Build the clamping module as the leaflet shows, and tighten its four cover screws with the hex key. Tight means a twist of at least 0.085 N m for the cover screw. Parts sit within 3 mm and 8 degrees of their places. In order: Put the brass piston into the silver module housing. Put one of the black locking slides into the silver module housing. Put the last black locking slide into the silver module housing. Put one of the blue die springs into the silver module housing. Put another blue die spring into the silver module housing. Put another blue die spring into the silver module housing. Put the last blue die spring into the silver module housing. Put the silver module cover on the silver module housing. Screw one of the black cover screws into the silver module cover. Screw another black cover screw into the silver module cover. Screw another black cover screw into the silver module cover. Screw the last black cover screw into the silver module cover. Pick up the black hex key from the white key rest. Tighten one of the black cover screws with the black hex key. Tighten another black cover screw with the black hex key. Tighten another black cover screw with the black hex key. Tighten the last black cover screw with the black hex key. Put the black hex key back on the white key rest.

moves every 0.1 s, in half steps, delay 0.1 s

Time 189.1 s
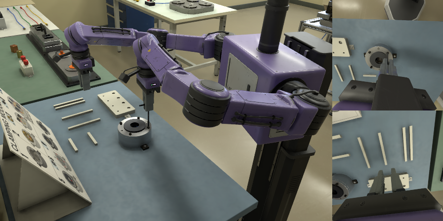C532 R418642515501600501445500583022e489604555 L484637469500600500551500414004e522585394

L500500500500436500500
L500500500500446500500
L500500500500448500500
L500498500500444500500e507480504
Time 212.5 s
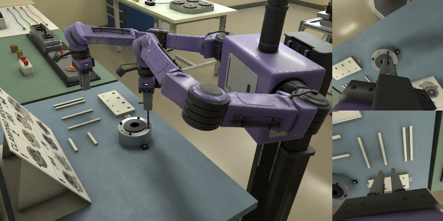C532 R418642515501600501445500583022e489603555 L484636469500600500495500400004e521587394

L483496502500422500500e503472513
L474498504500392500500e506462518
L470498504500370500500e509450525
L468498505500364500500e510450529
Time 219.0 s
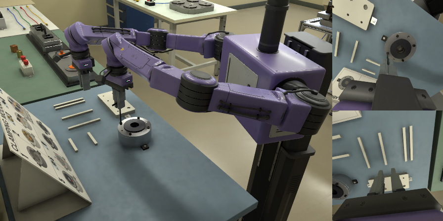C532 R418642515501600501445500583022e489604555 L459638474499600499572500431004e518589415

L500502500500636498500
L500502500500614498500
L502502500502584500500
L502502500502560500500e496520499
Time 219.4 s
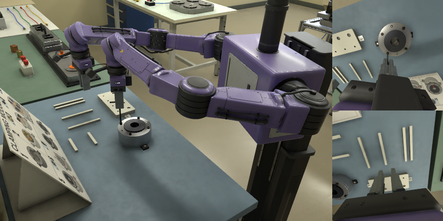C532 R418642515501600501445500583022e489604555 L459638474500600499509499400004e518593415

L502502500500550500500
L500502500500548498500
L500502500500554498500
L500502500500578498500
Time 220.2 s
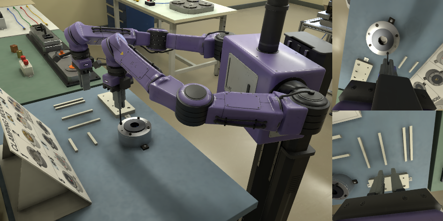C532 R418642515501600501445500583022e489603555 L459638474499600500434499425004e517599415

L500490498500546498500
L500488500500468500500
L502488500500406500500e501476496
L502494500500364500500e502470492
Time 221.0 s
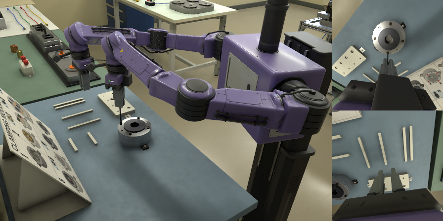C532 R418642515501600501445500583022e490603555 L459637474500600500471500404004e518595415

L500498500500350500500
L500498500500378500500
L500500500500410500500
L500498500500436500500
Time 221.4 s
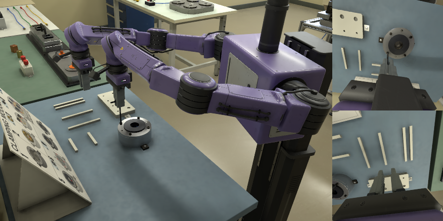C532 R418642515501600501445500583022e490603555 L459637474500600500559500419004e518590415

L500500500500446500500
L502498500500448500500e502492500
L500500500500444500500
L500498500500416500500
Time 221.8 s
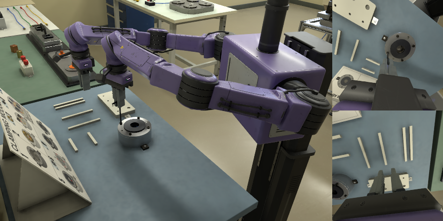C532 R418642515501600501445500583022e489603555 L459637474500600500582500442004e519587415

L500500500500384500500e505476505
L500500500500358500500
L502500500500348500500
L500500500500346500500e510470510
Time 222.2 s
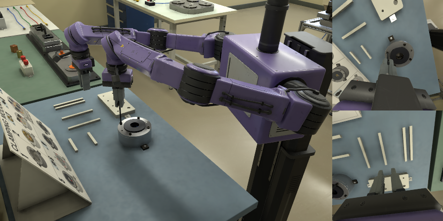C532 R418642515501600501445500583022e489603555 L459637474500600500600500492004e519584416

L500498498500350500500
L500498498500378500500
L498498498500410500500
L500498500500436500500
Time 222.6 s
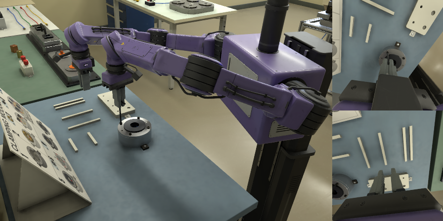C532 R418642515501600501445500583022e490603555 L459637474500600499567500574004e521579418

L500500500502446500500
L500498500500448500500
L500500500500444500500e503494503
L500500500500416500500
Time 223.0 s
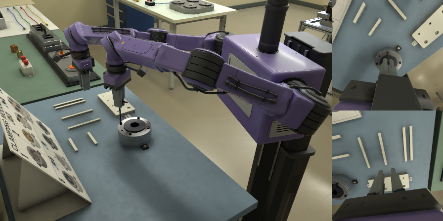C532 R418642515501600501445500583022e489603555 L459637474500600500539500592004e522576419

L500500498500384500500
L500500498500358500500e513474515
L502498500500348500500
L502498500500346500500
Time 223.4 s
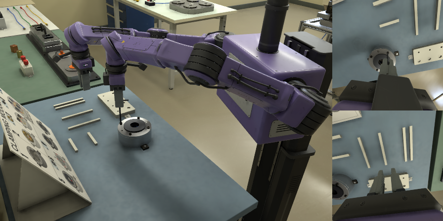C532 R418642515501600501445500583022e489603555 L459637474500600500476500597004e523573421

L500498500500354500500e515476522
L500500498500396500500
L500502500
L500508500
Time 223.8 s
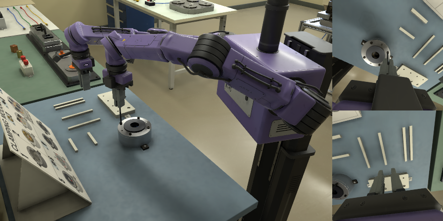C532 R418642515501600501445500583022e489603555 L459637474500600500416500554004e526569425

L500514500
L500512500500502500500
hold
hold
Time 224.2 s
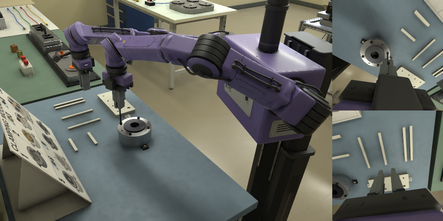C532 R418642515501600501445500583022e489603555 L459638474500600500414500551004e526570425

hold
L500502500500550500500
L500502500500600500500
L500502500500640500500e485526474
L500502500500652500500
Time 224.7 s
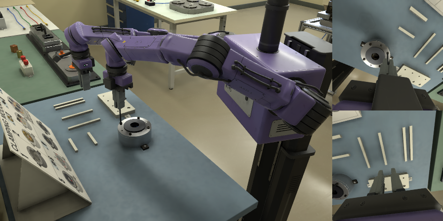C532 R418642515500600501445500583022e489603555 L459638474500600500421500561004e525570424

L500502500500654498500
L500502500500656498500e485534476
L500502500500656498500
L500502500502656498500
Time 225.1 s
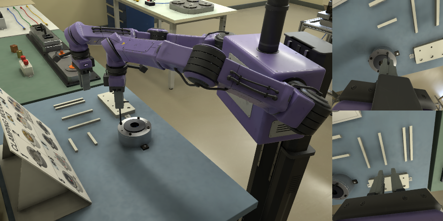C532 R418642515500600501445500583022e489604555 L459638474500600500494500600004e523575420

L500502500500656498500e488538481
L502502500500656500500
L502502500500656500500
L502502500502656500500e489534485
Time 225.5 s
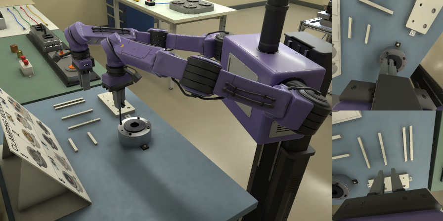C532 R418642515500600501445500583022e489603555 L459638474500600499581500559004e520580417

L500502500502656498500
L500502500500656498500e492542490
L500502500500656500500
L502502500500656500500
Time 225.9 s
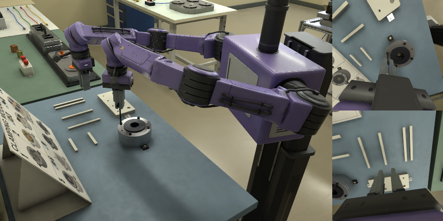C532 R418642515500600501445500583022e489604555 L459638474500600499599500485004e519586416

L502502500502656500500e492540492
L500502500502656498500
L500502500502656498500
L500502500500650498500e498536502
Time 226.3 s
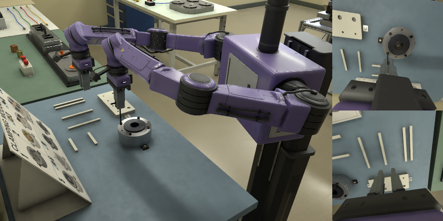C532 R418642515500600501445500583022e489604555 L459638474499600499551500414004e518592415

L502502500500622500500
L502502500500590500500
L500502500502564500500
L500502498502554500500
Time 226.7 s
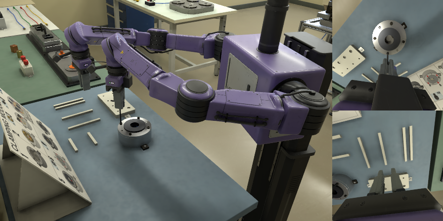C532 R418642515501600501445500583022e489604555 L459638474500600499469499405004e517596415

L500502500500552500500e500520502
L500502500500558500500
L500502500500584498500
L500502500500608498500
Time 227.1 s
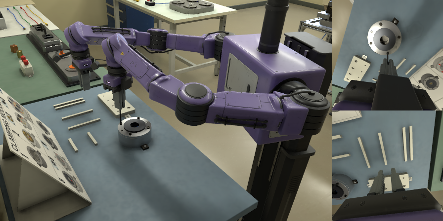C532 R418642515501600501445500583022e489604555 L459638474499600500441499419004e517599415

L500500500500592500500
L500498500500554500500
L500496500
L500492500e499502504
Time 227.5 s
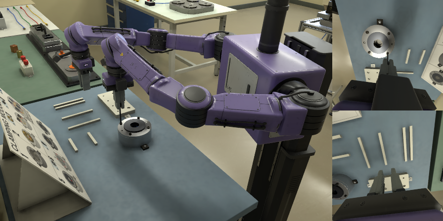C532 R418642515501600501445500583022e489604555 L459638474500600500410500456004e517601416

L502490500
L502490500500492500500
L502494500500452500500
L500496498500404500500e499478496
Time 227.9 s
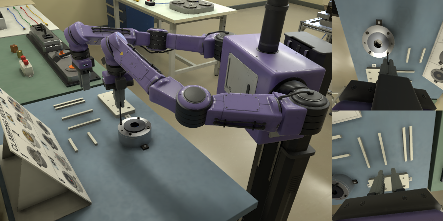C532 R418642515501600501445500583022e489603555 L459637474500600500409500459004e517601416

L500498500500364500500
L500498500500348500500e504470491
L500498500500346500500
L500498500500346500500e505468495
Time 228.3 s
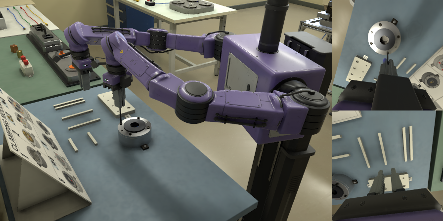C532 R418642515501600501445500583022e490603555 L459637474500600500451500413004e517596415

L500500500500346500500
L500500500500350500500e504472499
L500500500500378500500
L500498500500410500500
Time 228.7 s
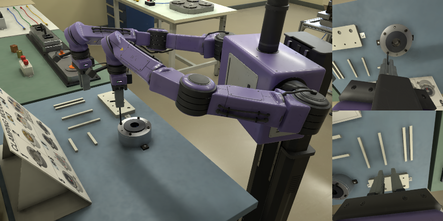C532 R418642515501600501445500583022e490604555 L459637474500600500536500407004e518591415

L500500500500436500500
L500498500500446500500
L500500500500448500500
L502500500500442500500
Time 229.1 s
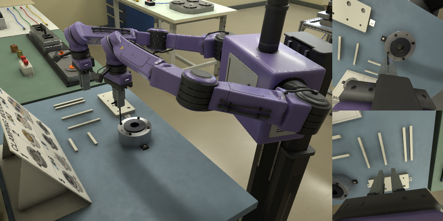C532 R418642515501600501445500583022e489603555 L459637474500600500574500433004e519588415

L500500500500416500500e503484505
L502498500500384500500
L500498500500360500500e506474508
L500498500500348500500
